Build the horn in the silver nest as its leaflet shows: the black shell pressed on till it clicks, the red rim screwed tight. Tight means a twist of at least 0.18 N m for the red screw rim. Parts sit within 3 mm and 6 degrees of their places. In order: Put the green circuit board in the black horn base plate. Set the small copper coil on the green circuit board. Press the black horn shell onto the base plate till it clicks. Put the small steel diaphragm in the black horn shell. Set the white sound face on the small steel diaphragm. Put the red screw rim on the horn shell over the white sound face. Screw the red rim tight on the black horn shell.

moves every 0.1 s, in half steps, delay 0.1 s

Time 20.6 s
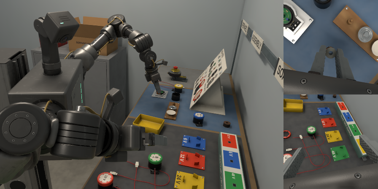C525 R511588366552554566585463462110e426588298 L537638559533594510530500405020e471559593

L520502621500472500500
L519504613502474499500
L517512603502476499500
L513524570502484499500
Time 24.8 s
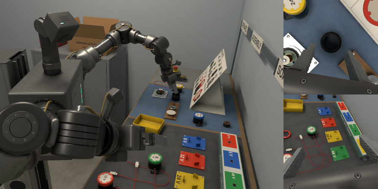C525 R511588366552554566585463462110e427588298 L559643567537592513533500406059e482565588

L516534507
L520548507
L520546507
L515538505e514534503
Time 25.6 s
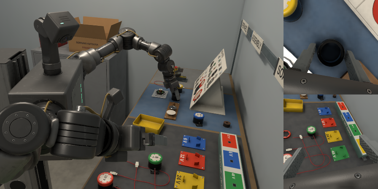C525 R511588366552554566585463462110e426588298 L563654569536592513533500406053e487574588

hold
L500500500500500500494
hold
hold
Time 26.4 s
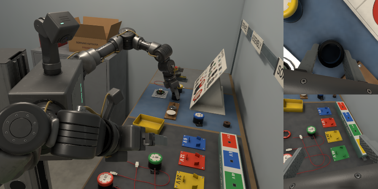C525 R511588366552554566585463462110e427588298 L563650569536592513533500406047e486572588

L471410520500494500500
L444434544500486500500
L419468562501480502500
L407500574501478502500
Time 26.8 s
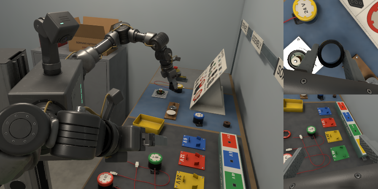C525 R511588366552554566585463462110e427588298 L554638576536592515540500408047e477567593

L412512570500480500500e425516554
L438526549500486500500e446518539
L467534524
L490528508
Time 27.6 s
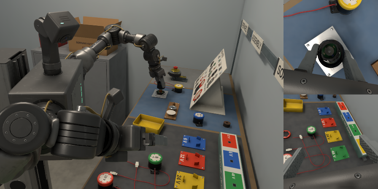C525 R511587366552554566585463462110e426588298 L541643586534592519549500413047e466571601

hold
L500512500
L500524500
L500536500
L500536500
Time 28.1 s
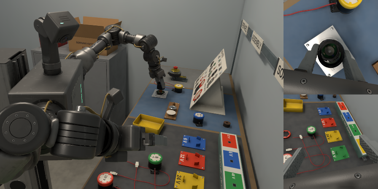C525 R511588366552554566585463462110e426588298 L541646586534592519549500413048e466573602

L498532501
L500522500
L500512500500500500504
hold
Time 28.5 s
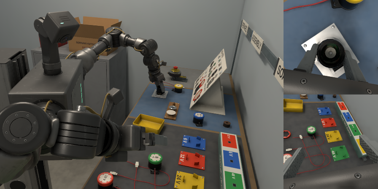C525 R511588366552554566585463462110e426588298 L541652586534592519549500413049e467575602

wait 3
L500502500500500500504
hold
hold
L500508500500500500490
L501512502
L501516502
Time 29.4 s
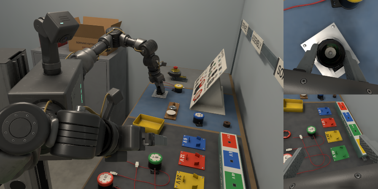C525 R511587366552554566585463462110e426588298 L541652586534592519549500413050e467576602

L503522503
L503526503
L503530503
hold
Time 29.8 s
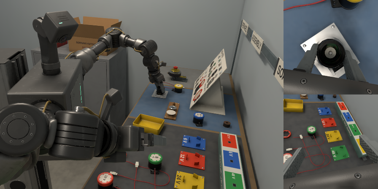C525 R510587366552554566585463462110e426588298 L541652586535592520549500413050e467576602

L503528503497500503500
L501518502
L499506503
L498496501
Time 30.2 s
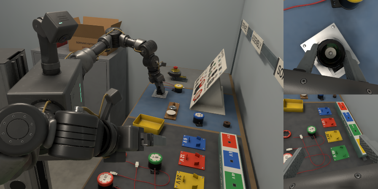C525 R510588366552554566585463462110e426588298 L541652586535592520549500413050e467576602

L498488501
hold
L499490498
hold
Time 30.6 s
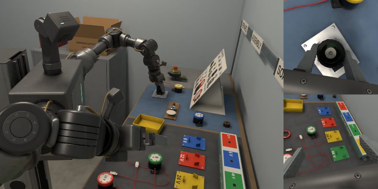C525 R511587366552554566585463462110e426588298 L541651586534592519549500413050e467575602

hold
hold
L500504500
L500506500
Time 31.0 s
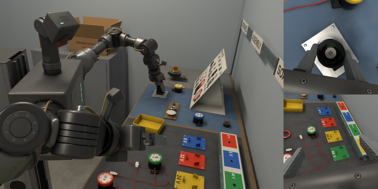C525 R511587366552554566585463462110e426588298 L541651586534592519549500413050e467575602

L500508500
L500508500500500500510
L500506500500500500508
hold
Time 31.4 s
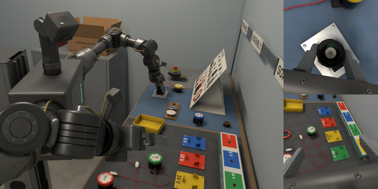C525 R511587366552554566585463462110e426588298 L541652586534592519549500413060e467576602

hold
L498496501e499492498
L498476501e496480495
L498452494
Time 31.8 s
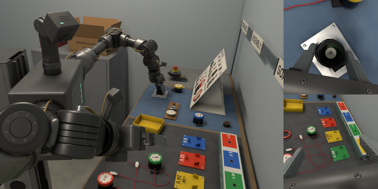C525 R511588366552554566585463462110e426588298 L541650586534592519549500413058e467574602

L492434469500506500500
L486430439500512500462e500454483
L484446405501520502500e511450474
L485468387501524502500e525456466
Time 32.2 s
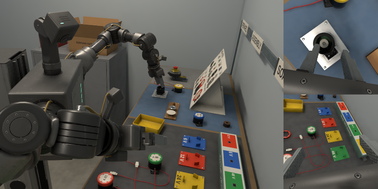C525 R511587366552554566585463462110e426588298 L539639576535592517543500410029e466567599

L495486375499528503500e541464458
L508490374499528503500
L526494376499528503500
L538496379498528501500
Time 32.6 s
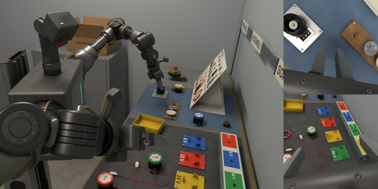C525 R511587366552554566585463462110e427588298 L540636553536593510526501403020e476560590

L550498387498526501500
L552502399498524501500e563486432
L543514429498518501500
L527524459
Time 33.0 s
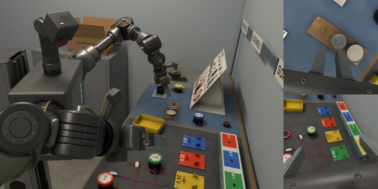C525 R511588366552554566585463462110e426588298 L550638533537593504510500400020e488558577

L511522485
hold
hold
hold
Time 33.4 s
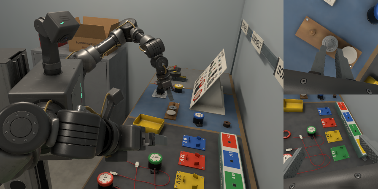C525 R511588366552554566585463462110e426588298 L551640532537593503509500400020e490559576

hold
L507518501
L514538503
L520550503
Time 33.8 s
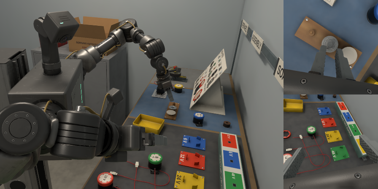C525 R511587366552554566585463462110e426588298 L552644532537593503509499400020e491561576

L520548503502502499500
L516538502
L509526501500500500496
L504514500
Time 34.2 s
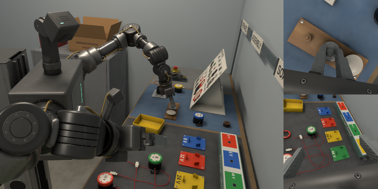C525 R511588366552554566585463462110e426588298 L555650532537593503509500400016e495566575

L502508499500500500496
hold
L500500500500500500497
hold
L500500500500500500497
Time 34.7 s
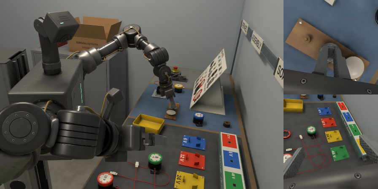C525 R511588366552554566585463462110e426588298 L555651532537593503509500400012e495567575

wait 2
L499478503
L499454507500498500500
L492436533500492500500
L485438564500486500500e452468532
